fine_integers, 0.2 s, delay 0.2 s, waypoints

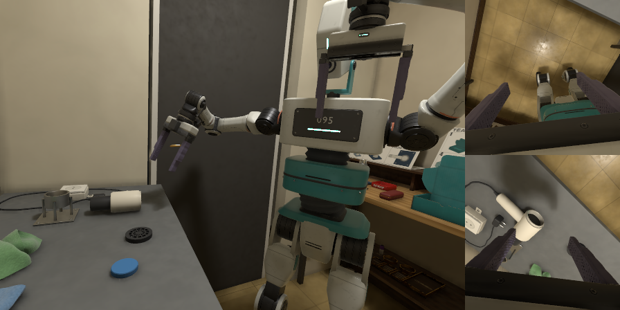R 384 -487 178, 38 -20 -90, 0 98 -22, 100. L 358 102 380, 0 0 -100, 0 -100 0, 128. Base. Camera 903 165 351, -82 -55 -16, -57 82 7
38365,-48656,17842,-605,27407,-3052,10001,35784,10204,38024,31405,-3,-6,12800,0,0,0

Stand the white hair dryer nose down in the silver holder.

40464,-52338,11320,5911,25878,-2088,10001,35808,10207,38013,31421,-6,2,12800,-2,-4,-6
